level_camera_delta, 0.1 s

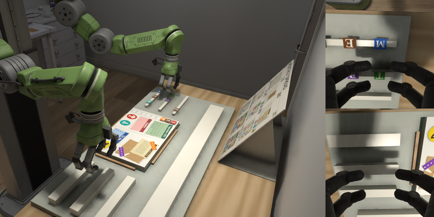R -160 553 584, 0 100 0, 43 0 91, 47, tips 18 -31 131, 18 32 131, -18 32 130, -18 -31 131. L 58 608 1127, 0 100 0, 43 0 91, 28, tips 19 22 131, 18 -21 131, -18 -22 130, -18 21 131. Base. Camera 657, 2 53 85, 100 -5 0

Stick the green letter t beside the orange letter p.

R500500500500500500501t500500499i500500500m500500500r500500500 L501517499500500500501t500499499i500500499m500500500r500501500 B500500500
